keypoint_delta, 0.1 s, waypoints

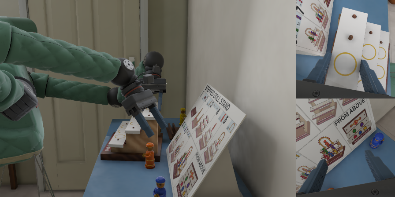R 23 283 831, 52 79 -31, -51 0 -86, 72. L 11 292 1119, -6 83 -55, -99 0 10, 54. Camera 468, 0 22 98, 100 1 0

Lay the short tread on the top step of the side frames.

R500499500 L500500499483502503518501500
